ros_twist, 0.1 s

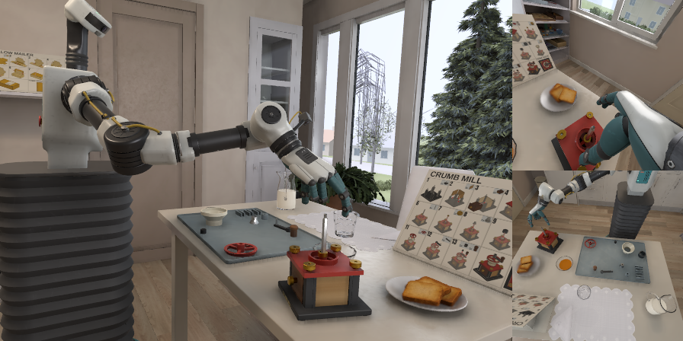R 469 -713 976, 34 9 -94, 24 -97 0, 96, tips 15 -9 123, 24 103 125, 6 105 125, -10 40 66, -22 39 59. Base. Camera -37 -1325 1143, 47 87 -12, 88 -47 3

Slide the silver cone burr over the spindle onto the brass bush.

twist: {linear: {x: 0.038, y: 0.168, z: -0.017}, angular: {x: -0.08, y: 0.07, z: 0.68}}
gripper: {position: 0.071}
thumb: {thumb_x: 0.000, thumb_y: 0.016, thumb_z: 0.005}
index: {index_x: 0.000, index_y: -0.009, index_z: 0.007}
middle: {middle_x: 0.000, middle_y: -0.018, middle_z: 0.001}
ring: {ring_x: 0.000, ring_y: 0.000, ring_z: 0.000}
little: {little_x: 0.000, little_y: 0.000, little_z: 0.000}
cmd_vel: {linear: {x: 0.000, y: 0.000}, angular: {z: 0.00}}
